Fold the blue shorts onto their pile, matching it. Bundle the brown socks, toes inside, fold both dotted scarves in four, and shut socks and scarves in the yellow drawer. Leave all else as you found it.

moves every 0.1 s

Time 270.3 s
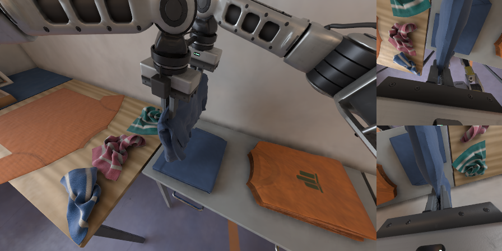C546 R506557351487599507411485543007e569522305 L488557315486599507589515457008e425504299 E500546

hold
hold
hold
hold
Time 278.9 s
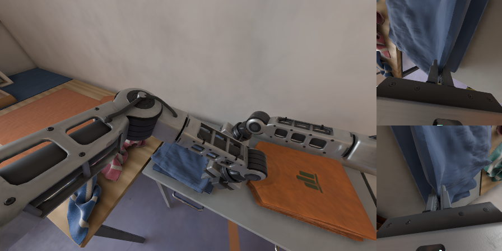C546 R534621335457588520420453537007e610556277 L517621299457588520580548463008e476543299 E500546

R502500499499498498500 L506500497499498497500
R503500498499497497500 L507500497498497496500
R503500498499497497500 L506500497498497497500
R503500498499498497500 L505500497499497497500
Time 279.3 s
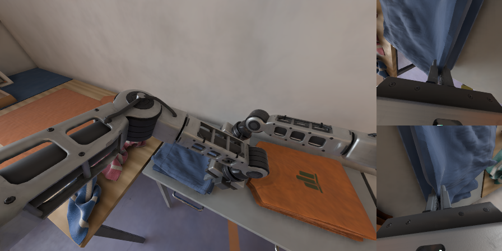C546 R535621334460590517417457535007e609556278 L519621298460590516583543465008e475543299 E500546

R502500499498498498500 L505500497
R501500500499499499500 L504500498499499498500
R501500500
hold
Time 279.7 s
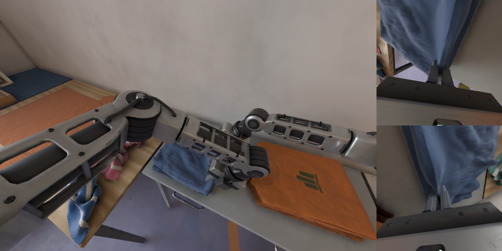C546 R535621334462591515416459534007e609555279 L520621297462591515585541466008e475544299 E500546

hold
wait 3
R500500500500500499506 L500500500500500500497
R500500500500500499510 L501500500500500499506
R500499499499500499506
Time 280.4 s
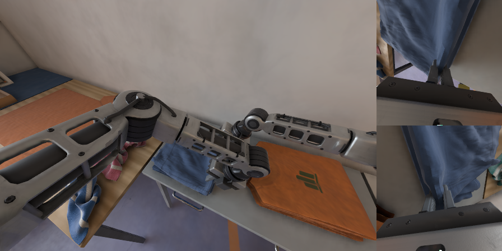C546 R535621334463591515415460534017e609555279 L521621297463592515585540466014e475544299 E500546

R501499499499500498508 L501499499499500499511
R502499499 L502499499499500498500
R503500499499500498511 L502499499499500498512
R504500498499500498500 L503499499499500498500
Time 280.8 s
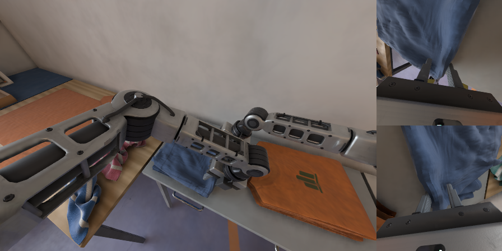C546 R536621334464592514414462535036e609555280 L521621297465593514586538465036e474544300 E500546

R503499498499500498504 L504499498499500498503
R505499498499500497500 L504500498499500497500
R506499498498500496500 L505500497499500496500
R508500497498500495500 L507500497498500495500
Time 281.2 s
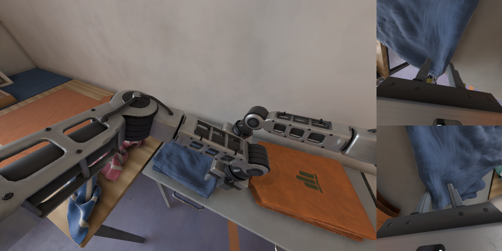C546 R538621333469594512413467535040e609554280 L523621296469594513587533465040e473544300 E500546

R509500496498501495500 L509500496498500495500
R511500495498501494500 L510500495498501494500
R512500494498500494500 L511500495498501494500
R511500495498500495500 L510499496497501495500
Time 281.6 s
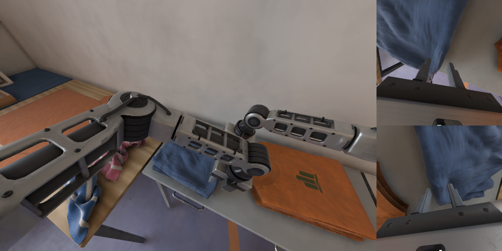C546 R542621331476597510411474537040e609552280 L527621294476597510589526463040e472545300 E500546

R510499496497501495500 L509499496497500495500
R508499496497501495500 L507499497498500495500
R506498497498500496500 L506499497499501495500
R504496498499500497500 L505496498499501497500
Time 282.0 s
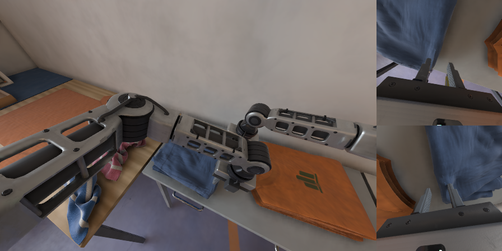C546 R546620329484598506409483538040e610551280 L531620292485599507591517462040e471545300 E500546

R504493498499500497500 L504493499499500498500
R503489499 L503489499499500498500e497491503
R503486499499500498500 L502486499499500498500
R502483499499500498500 L502483498499500498500
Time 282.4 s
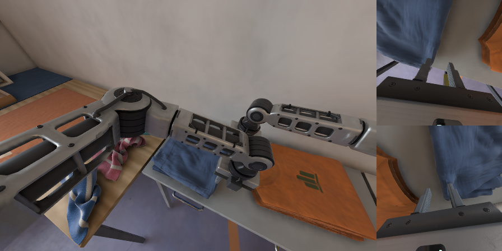C546 R548615328487599505409486539040e610549281 L532615292488599505591513461040e470542301 E500546

R502481499499500498500 L502481499499500498500
R502483499499500498500 L502482499
R501485500 L501485500500500499500
R500489500500500499500 L501489500
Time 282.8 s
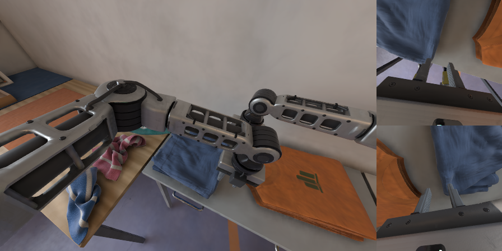C546 R548608328490599504408489539040e610546281 L533608291490599505591511461040e469539302 E500546

R500492500 L500493500499500499500
R500496500 L500496500
hold
hold
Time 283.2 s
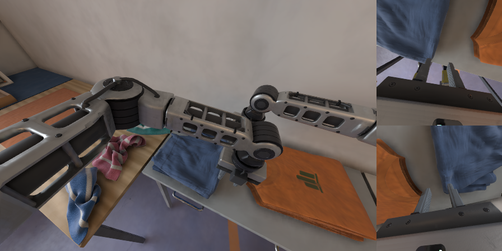C546 R549606328490599504408490539040e611545281 L533606291491600504592510461040e468538303 E500546

hold
R501498499 L497497501
R501495498 L494494502
R502491497 L491490503
R503489496 L488486504
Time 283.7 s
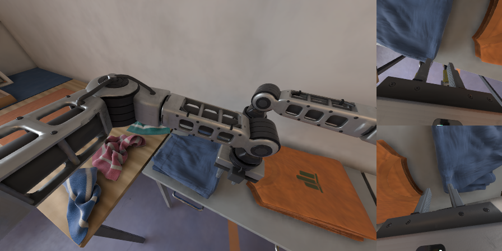C546 R549604327491599504408490539040e611544281 L531603292491600504591510461040e466537304 E500546

R504487496 L485483505
R504485495 L483483506
R504486495 L482484506
R504488495 L482485506
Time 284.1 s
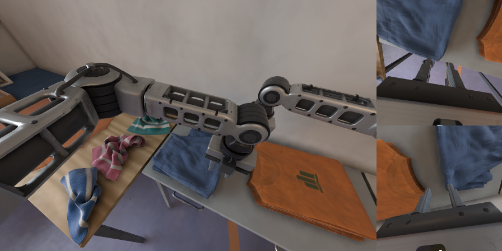C546 R551598325490599504408489539040e614542279 L524596294491600504592510461040e458533306 E500546

R504491495 L481488506
R504493496499501500500 L480492506e480491503
R504495496499505500500 L480495506500498500500
R504498496499510500500e503495497 L479498506500497500500
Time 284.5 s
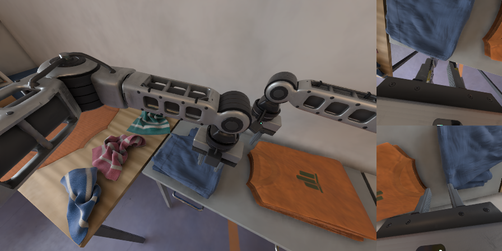C546 R553595323491599504410490542040e615541277 L515592297491600504592510462040e449530307 E500546

R505500496499514499500 L479500506500497500500
R505500497499517499500 L479500506500497499500
R505500497499519500500 L478500505500496499500
R504500496499519500500 L478500505500496499500
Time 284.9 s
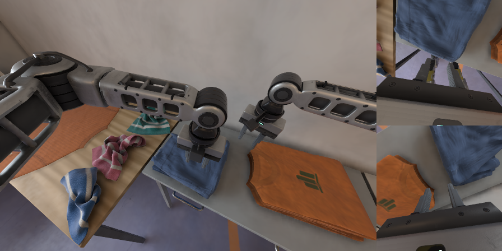C546 R555595322492600505422491562040e617540276 L506592299492600503594508467040e439529306 E500546

R505500496499519500500 L478501506500496499500
R505500496499519500500 L477501506499496499500
R505501496498519500500 L476500505499496500500
R505501496498519499500 L476500505500496500500
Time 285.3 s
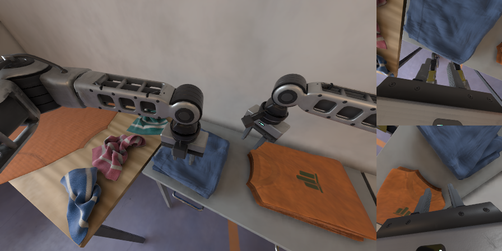C546 R556595320493600505440492580040e618540274 L497592302494600502596507472040e428530305 E500546

R505500497499519499500 L476500505500496499500
R504499497499518500500 L475501505500496499500
R504500496499518500500 L475501505500496499500
R505500496499519500500 L475501504500497500500
